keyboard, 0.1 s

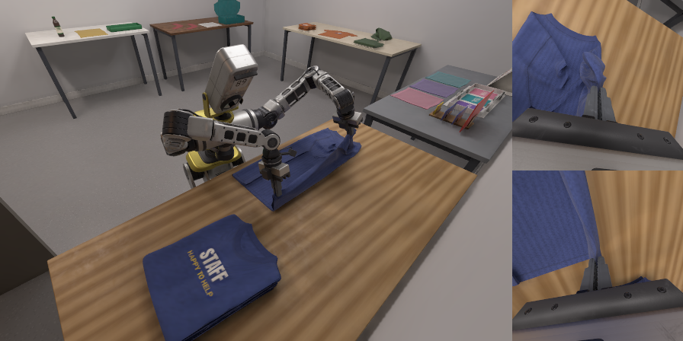R 95 649 629, 20 95 -24, 63 -31 -72, 3. L 440 578 946, 44 86 25, 70 -16 -69, 3. Base. Camera 1540, 1 65 76, 100 -2 0

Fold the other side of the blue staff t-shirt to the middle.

R> d4 s4 i1 j1 x2 L> d8 s9 i2 e2 j1 x2
